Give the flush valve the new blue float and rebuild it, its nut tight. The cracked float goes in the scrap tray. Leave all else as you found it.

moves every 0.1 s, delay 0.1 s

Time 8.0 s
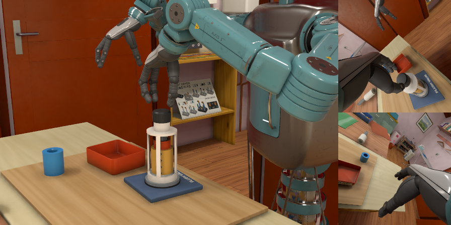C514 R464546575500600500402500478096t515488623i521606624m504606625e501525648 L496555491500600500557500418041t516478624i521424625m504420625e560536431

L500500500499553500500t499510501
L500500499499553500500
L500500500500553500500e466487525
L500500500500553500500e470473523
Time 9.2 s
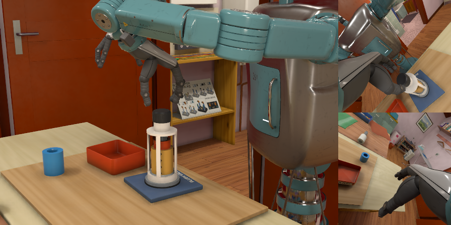C514 R463546575500600500402500478096t515488623i521606624m504606625e501525648 L496554491500600501410500456052t515487624i521419626m504419625e534516453

hold
L501505501e501497499
L501510500e500496499
L500514500e500498499
L500515500e501502498
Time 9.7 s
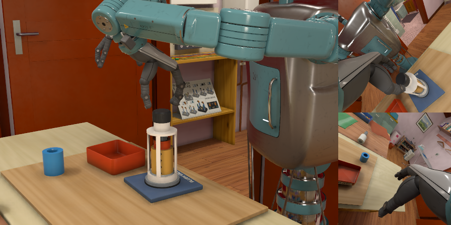C514 R463546575500600500402500478096t515488623i521606624m504606625e501525648 L496556491500600500410500455052t515487624i521419626m504419625e534515453

L501513500
L501510500t500496500i500503500m500503500
L500507500t500490500i500508500m500508500
L500504500t500487500i500512500m500512500
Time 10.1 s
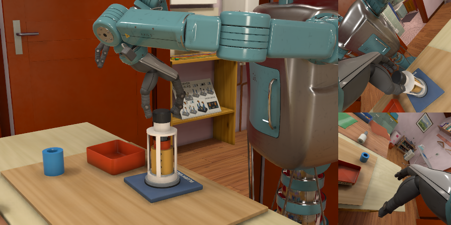C514 R463546575500600500402500478096t515488623i521606624m504606625e501525648 L496562491500600500411500455051t515486624i521420626m504420625e534517452

L500502500t500489500i500512500m500512500
Lt501493498i500503499m500500499
Lt502478494i499511497m500502498
Lt504464487i499519493m500507496
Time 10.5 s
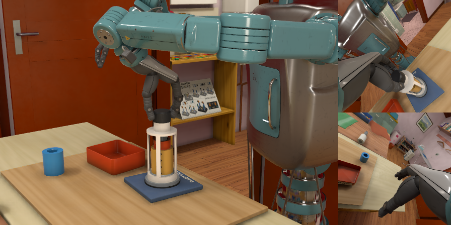C514 R464546575500600500402500478096t515488623i521606624m504606625e501525648 L496563491499600500411500455036t515480625i521429626m504429626e534517452

Lt504463486i499522493m500509497
L501500501t504461485i499526491m500513496
hold
L501500501500499499500
L501500502500496499500
